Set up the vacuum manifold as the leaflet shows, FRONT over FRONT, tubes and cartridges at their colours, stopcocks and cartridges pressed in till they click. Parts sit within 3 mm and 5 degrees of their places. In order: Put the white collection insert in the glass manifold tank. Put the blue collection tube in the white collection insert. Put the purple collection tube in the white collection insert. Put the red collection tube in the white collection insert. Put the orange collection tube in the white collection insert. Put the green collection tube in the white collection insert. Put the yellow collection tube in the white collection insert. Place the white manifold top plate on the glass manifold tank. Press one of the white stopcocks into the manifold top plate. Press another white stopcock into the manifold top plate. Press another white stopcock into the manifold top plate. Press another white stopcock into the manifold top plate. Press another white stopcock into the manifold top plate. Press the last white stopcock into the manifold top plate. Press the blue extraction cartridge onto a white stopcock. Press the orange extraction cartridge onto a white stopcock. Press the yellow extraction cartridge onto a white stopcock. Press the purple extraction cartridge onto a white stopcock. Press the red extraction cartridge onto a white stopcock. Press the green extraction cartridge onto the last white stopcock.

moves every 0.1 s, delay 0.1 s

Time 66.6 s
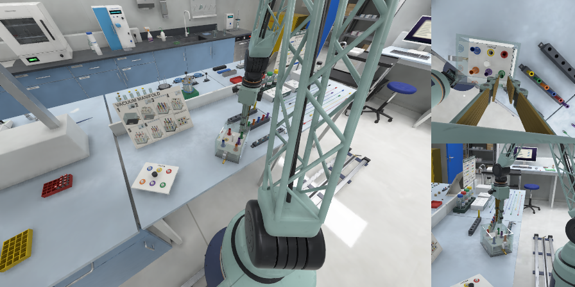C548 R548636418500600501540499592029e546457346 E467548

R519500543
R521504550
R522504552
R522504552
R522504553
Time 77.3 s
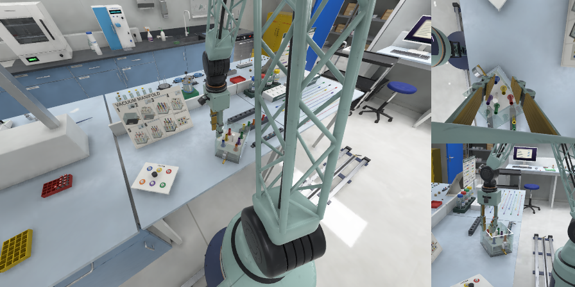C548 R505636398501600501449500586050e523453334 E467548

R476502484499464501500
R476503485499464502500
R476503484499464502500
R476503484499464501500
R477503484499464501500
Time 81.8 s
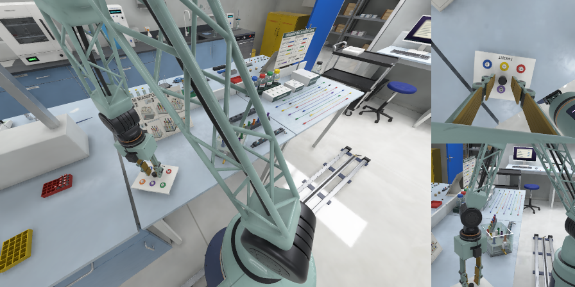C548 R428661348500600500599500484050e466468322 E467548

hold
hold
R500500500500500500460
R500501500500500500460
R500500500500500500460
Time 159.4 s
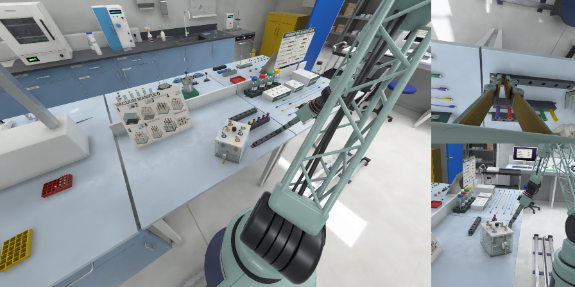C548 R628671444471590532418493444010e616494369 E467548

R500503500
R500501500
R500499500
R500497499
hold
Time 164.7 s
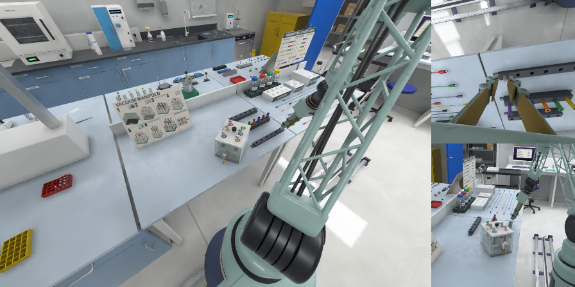C548 R628664444488594533402495479028e604483366 E467548

R499497501496521498500
R499498501496518499500
R499500501496517499500
R499499502496516499500
R498500502497516499500
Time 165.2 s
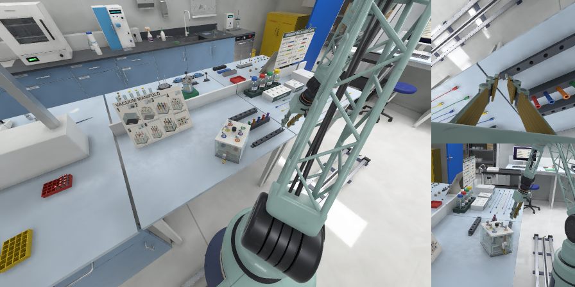C548 R628663445500596528401496514028e597481367 E467548

R500501501497516500500
R499501501497516500500
R499500501497516500500
R499501501496517501500
R499502501496519501500
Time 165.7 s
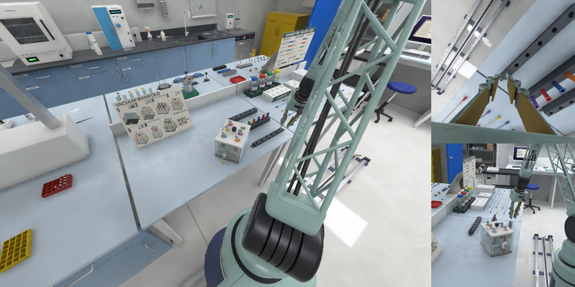C548 R627663445507597523409497541028e593482370 E467548

R499502501496520501500
R498501501496521501500
R499502502496525502500
R498502503496530503500
R498502502496533504500
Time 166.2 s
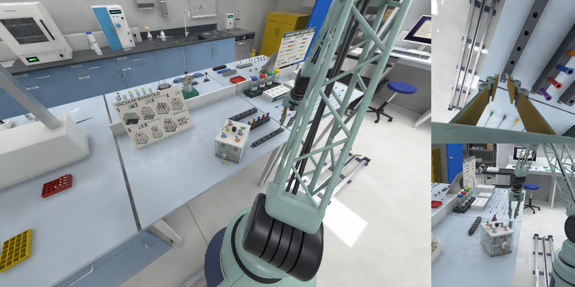C548 R626664446510599512432497574028e590484374 E467548

R498501502496533505500
R498502502496534506500
R497503503497533506500
R497503503498531506500
R498502502499527505500
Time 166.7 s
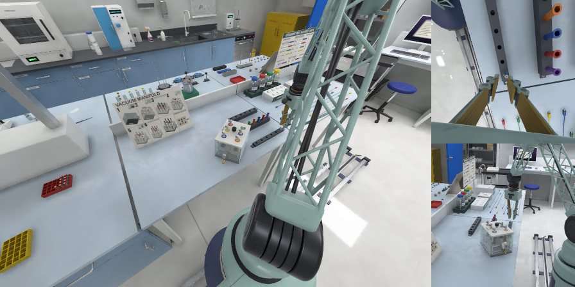C548 R625665447505600501486499599028e591489379 E467548

R499501501500520504500
R499501501500512502500
R499500500500505501500
hold
R500500500
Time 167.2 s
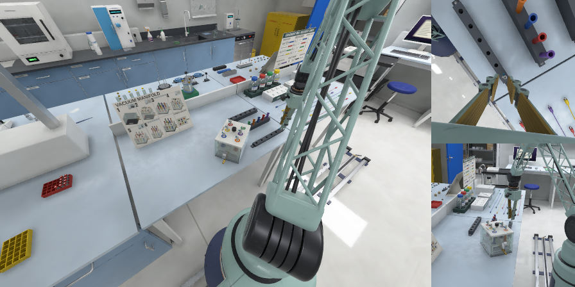C548 R625665448500600500512500599028e593490379 E467548

hold
hold
hold
R500501500500496500503
R500501501500492500500
R499502502500488500500
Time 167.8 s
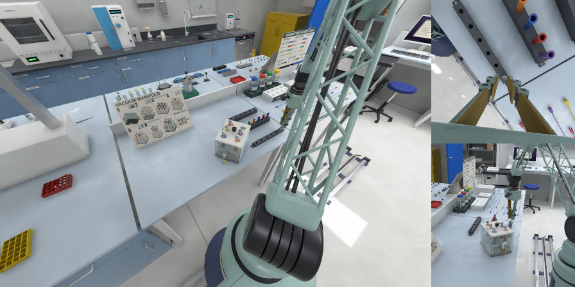C548 R625665448500600500508500600028e593490380 E467548

R498503502500487500500
R499507502500489500500
R500511501500494500500
R500514500
R500513500501499500484
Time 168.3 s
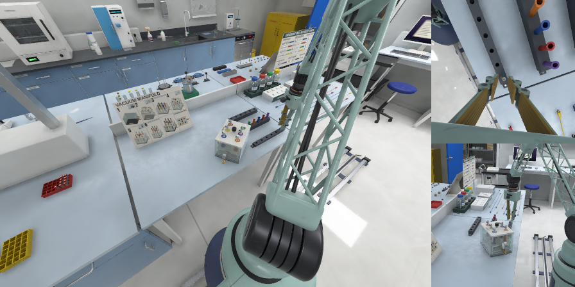C548 R624668449500600500491500600031e593492381 E467548

R500508499
R500503498
R500500498
R500500498
hold
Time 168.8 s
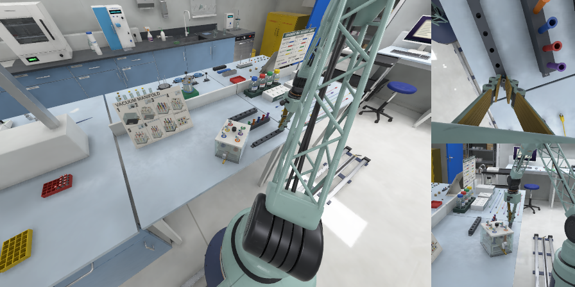C548 R624672448500600501490499600015e594493382 E467548

hold
hold
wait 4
R499500501
R498500501500500500485
hold
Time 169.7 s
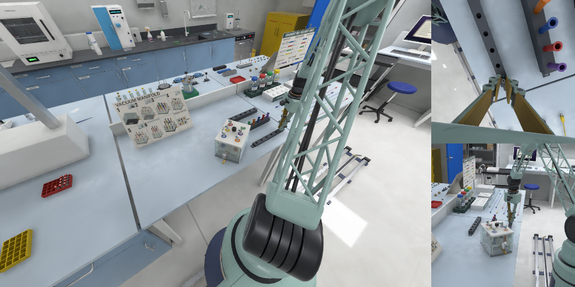C548 R624672448500600501490499600013e594493382 E467548

hold
hold
R500499500
R500494500
R499486499
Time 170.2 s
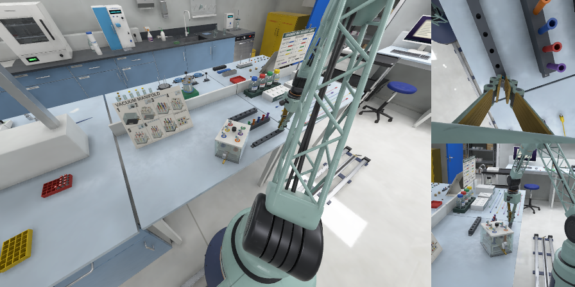C548 R624671448500600501490499600010e593493382 E467548

R495474497499501500500
R489465495499502501500
R476464490499505502500
R464469484499507502500
R456473480499508503500
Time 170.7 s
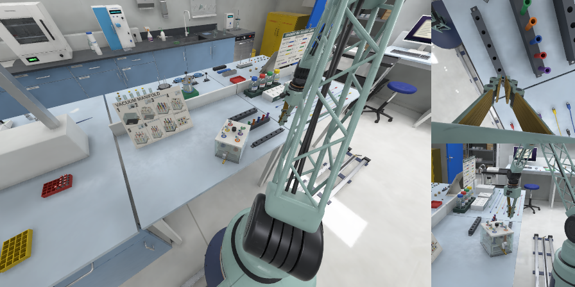C548 R615656444499600501497499600010e586481373 E467548

R453474479499508503500
R452475479499509504500
R451476479498509504500
R452475478498508505500
R453475479499508505500
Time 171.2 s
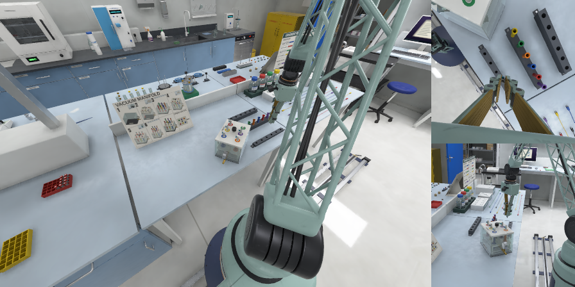C548 R593644435497600502511498599010e574470362 E467548

R453475479499509505500
R452475479499509505500
R452476479499509505500
R452475478499508504500
R453475479499508504500
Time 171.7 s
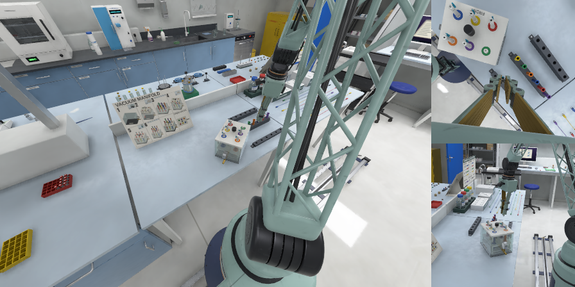C548 R567630423493600504528498596010e558456343 E467548

R454476480499508504500
R460482482499507505500
R467490486499506504500
R479505491499504504500
R488518496
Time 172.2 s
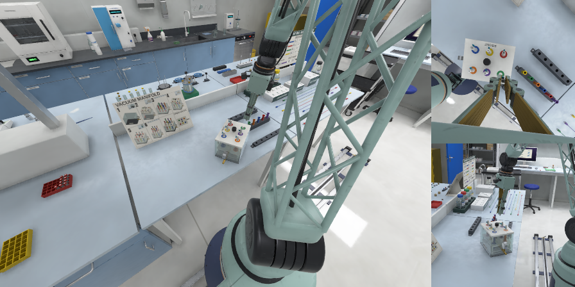C548 R549622415490599506539498592010e550451332 E467548

R496523499
R499518500500500501500
R500509499
hold
hold
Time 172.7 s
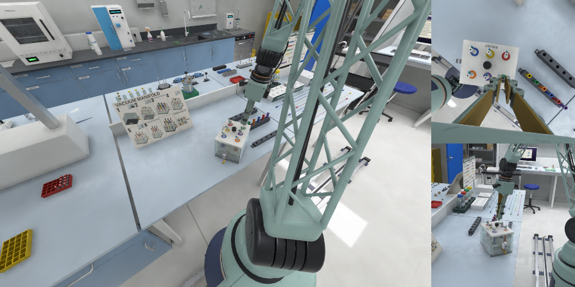C548 R547630414488599505540500592010e550453338 E467548

hold
hold
R500501500500503500500
R500502500500506500500
R500502500499508499500
R500502500499508499500
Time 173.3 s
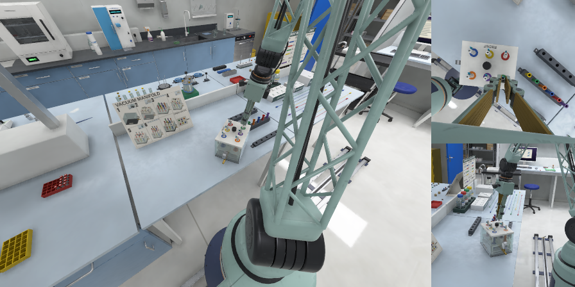C548 R547631414488599506545500590010e550453338 E467548

R500502500499508499500
R500503499500507499500
R499505499500504500500
R500507500
R500509501
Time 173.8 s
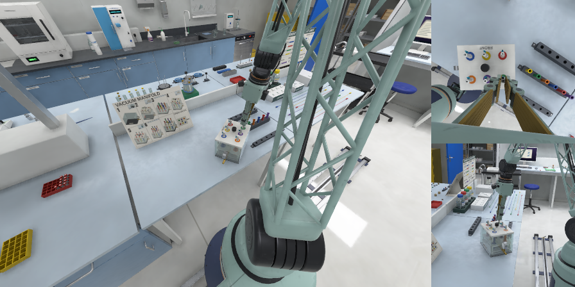C548 R547632414490599506554500584010e549454339 E467548

R501511501
R500514501
R500516500500500499500
R501515500
hold
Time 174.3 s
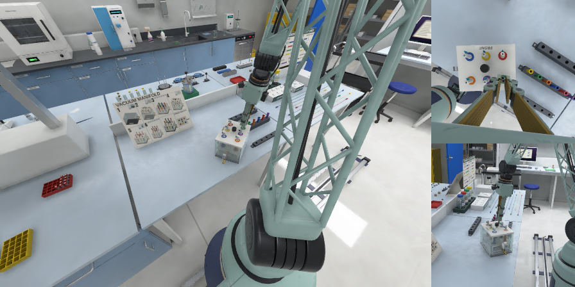C548 R547634414489599506554501584010e550455341 E467548

hold
hold
R500502500
hold
hold
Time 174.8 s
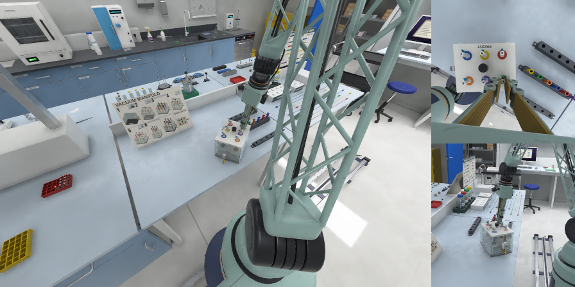C548 R547636414490599506554501584010e550455342 E467548

R500500500
R500498500
hold
hold
hold
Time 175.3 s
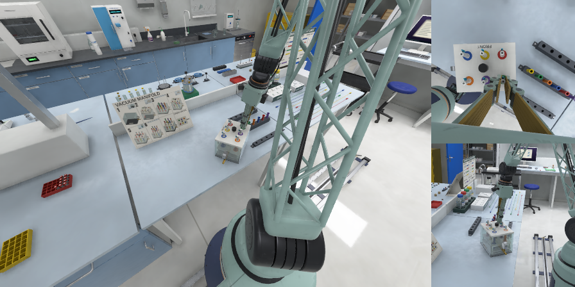C548 R547636414490599506554500584010e550455342 E467548

hold
hold
R500500500
R500502500500500500511
hold
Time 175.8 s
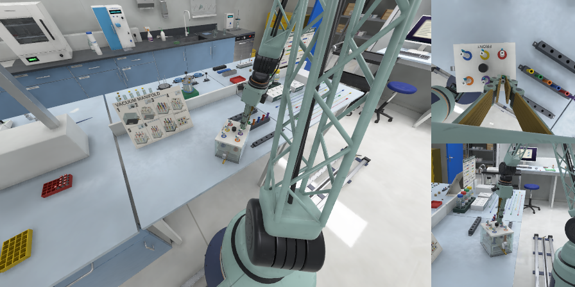C548 R547636414490599506554500584010e550455342 E467548

hold
hold
R500499500
R500494500
R500488500
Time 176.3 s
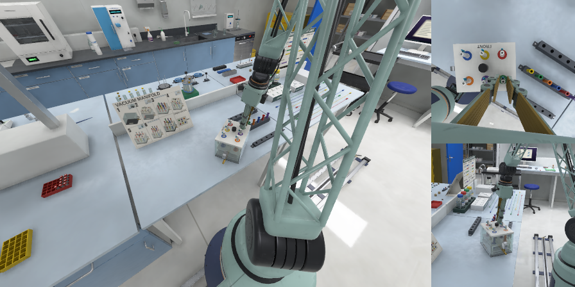C548 R547636414490599506554500584021e550455341 E467548

R501479501
R503474504500500500513
R510479513499499499500
R517491522498498498500
R524502534498497498500
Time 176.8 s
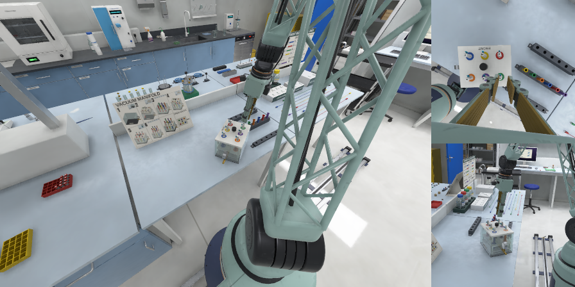C548 R551626419491599505553500585034e550453337 E467548

R529507539499496498500
R533508543499496497500
R533509543499496497500
R533508544500496496500
R533508543501496496500
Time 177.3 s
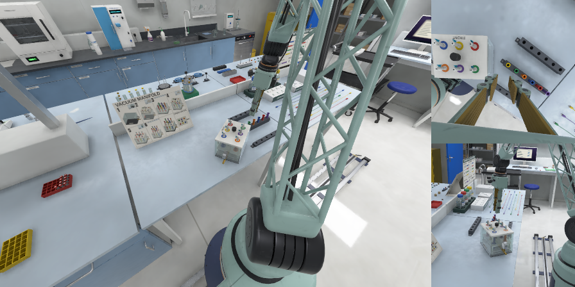C548 R567629440494600501547502588034e557463355 E467548

R533509544501496496500
R533510543500496496500
R531512540501496496500
R526515535501497496500
R519526524502498497500
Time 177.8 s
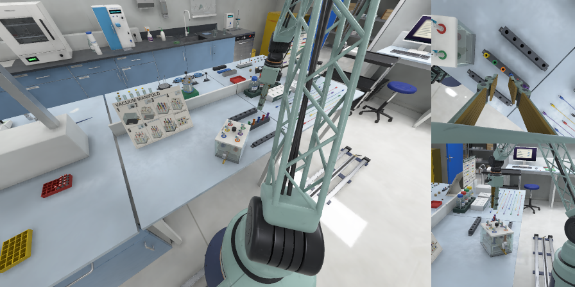C548 R582634460498600499541502591034e565475372 E467548

R511537515
R504544506
R501541502
R499532500
R499520499
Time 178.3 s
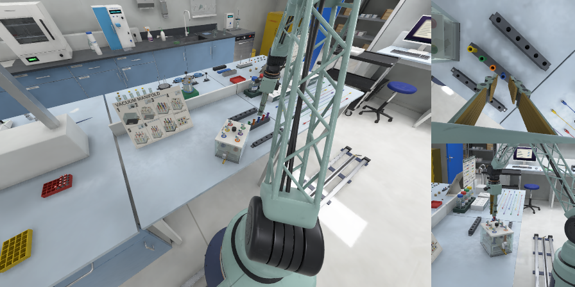C548 R585653464499600499540501592034e568486383 E467548

R499509499
hold
hold
hold
hold
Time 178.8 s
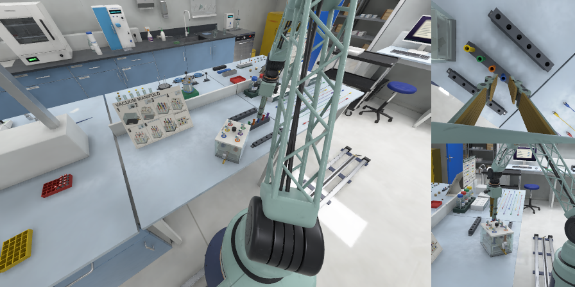C548 R585656464500600501540499592034e568486384 E467548

R500503500
R500507500
R500513501
R499516501
R499514500
R500510500
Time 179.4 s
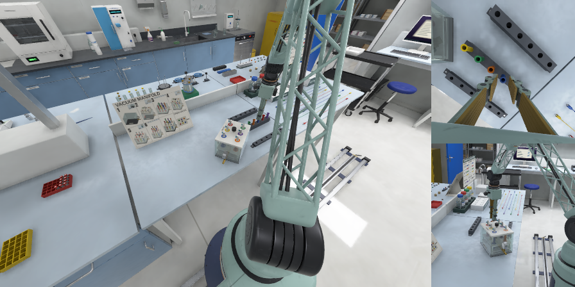C548 R585661464500600500540500592034e568489387 E467548

hold
R500502500
hold
R500500500500500500465
hold
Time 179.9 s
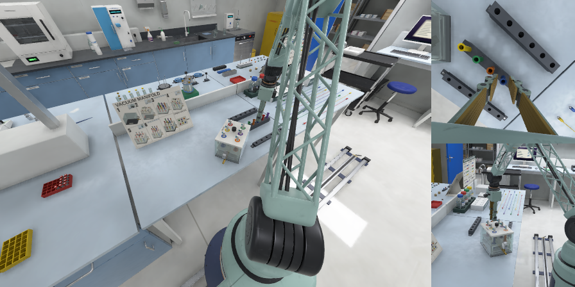C548 R585663464500600501540499592034e568490387 E467548

hold
hold
hold
hold
R500496500
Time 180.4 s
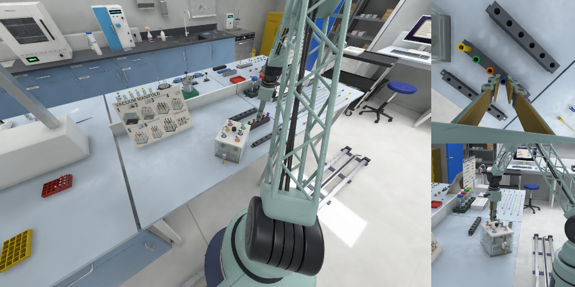C548 R585663464500600500540500592018e568490388 E467548

R500490500
R500477500
R500464500
R499452499
R498446498
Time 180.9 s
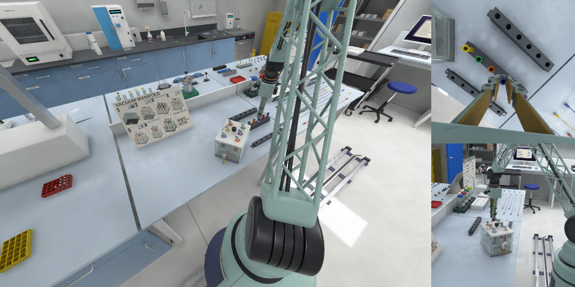C548 R585652464500600501540499592018e567483380 E467548

R492448492
R482456482
R472468472
R464478465
R460483461
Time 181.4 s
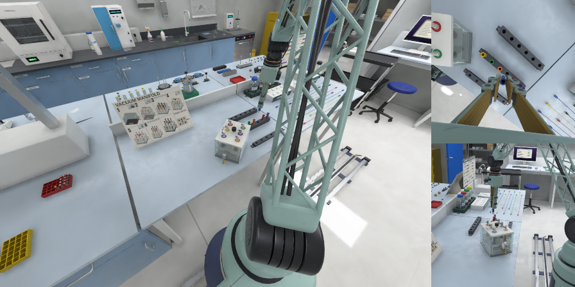C548 R577630456501600502540498592018e559468363 E467548

R459486459
R459485458
R459485459
R459485459
R459485459
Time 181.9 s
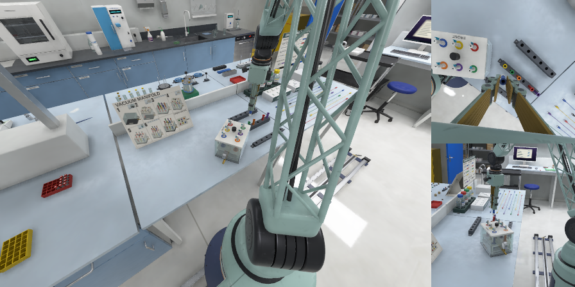C548 R556622435501600502540497592018e548456345 E467548

R459486459
R459486459
R459486459
R460485459
R460485460
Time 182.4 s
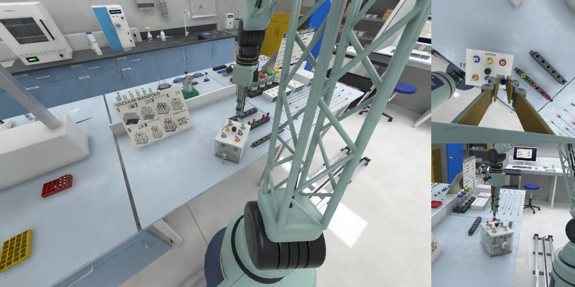C548 R535614415502600502540497592018e539448325 E467548

R461486462
R466492467
R474501474
R484510484
R492515493
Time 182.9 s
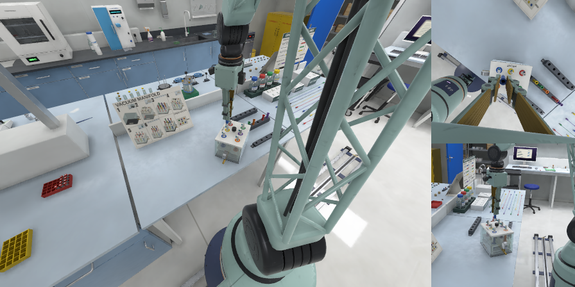C548 R519611398502600502540498592018e535445313 E467548

R498513498
R500507500
hold
hold
hold
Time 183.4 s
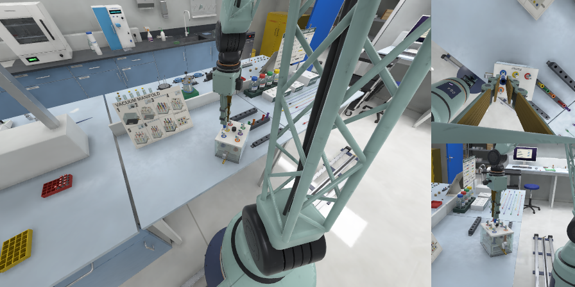C548 R518615397500600500540500592018e534446316 E467548

hold
R499504500
R499508500501500500500
R500511500
R500510499
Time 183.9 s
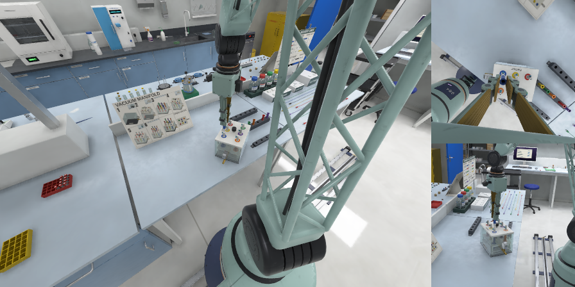C548 R517617397500600501540499592018e534446318 E467548

R500510500
R500511500
R500509500
hold
hold
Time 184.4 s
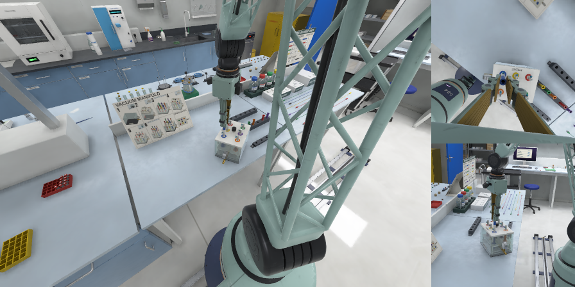C548 R517619397500600501540499592017e534447319 E467548

hold
hold
R500505500
R500502500
R500500500
R500499500
R500498499
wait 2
R500499500
hold
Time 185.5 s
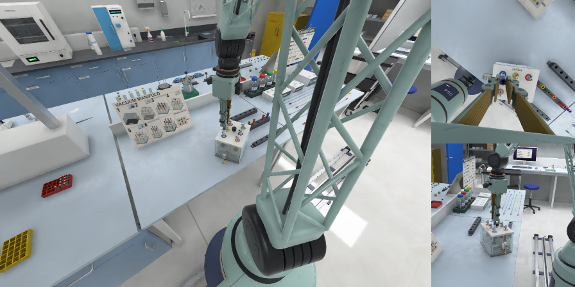C548 R517619397500600502540498592017e534446318 E467548

hold
R500500500
R500502500500500500512
hold
hold
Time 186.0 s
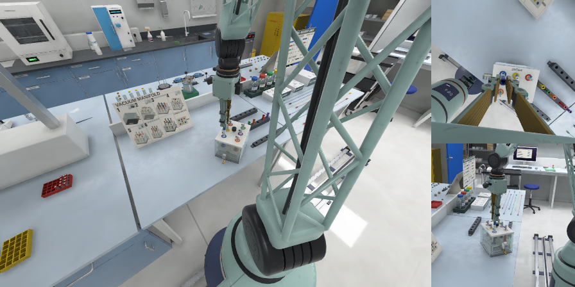C548 R517619397500600501540499592020e534447319 E467548

hold
R500499500
R500493500
R500486500
R502477502
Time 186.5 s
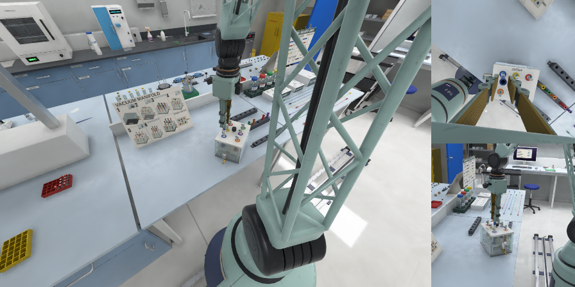C548 R517618397500600501540499592029e534446318 E467548

R505474505500500500505
R514482514
R523494524
R532505535
R537509540
